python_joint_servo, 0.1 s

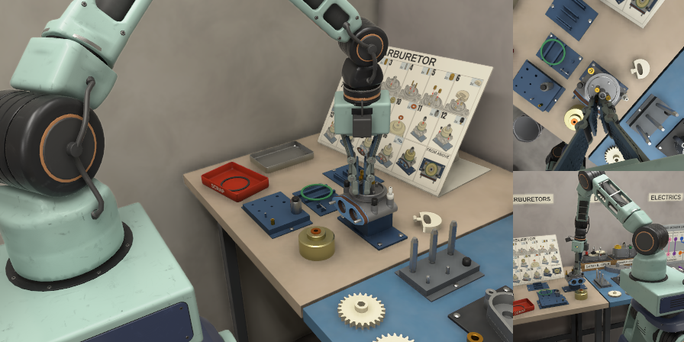R joints 57 48 -30 96 38 43 110, 155 -533 124, 8 -5 -100, -60 -80 -1, 7. Torso joints 433. Base. Camera -539 -2 610, 81 -37 -46, -45 -89 -9
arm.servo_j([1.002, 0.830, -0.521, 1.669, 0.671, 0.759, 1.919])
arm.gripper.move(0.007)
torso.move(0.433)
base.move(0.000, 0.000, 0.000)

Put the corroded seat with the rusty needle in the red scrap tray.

arm.servo_j([0.997, 0.817, -0.531, 1.679, 0.669, 0.764, 1.932])
arm.gripper.move(0.000)
